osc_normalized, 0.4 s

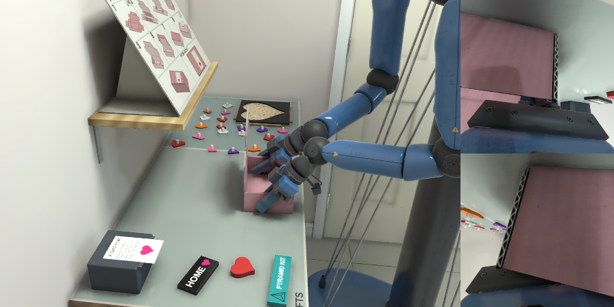R 425 -106 33, 74 -21 -64, -1 94 -33, 33. L 411 105 25, 62 0 -78, 1 100 0, 13. Base. Camera 443 1092 704, 5 -88 -47, -100 -6 1

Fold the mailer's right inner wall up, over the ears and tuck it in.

[-0.028, 0.016, 0.021, 0.422, 0.066, -0.012, 0.49, 0.000, 0.000, 0.000, 0.000, 0.000, 0.000, 0.99, 0.000, 0.000, 0.000]
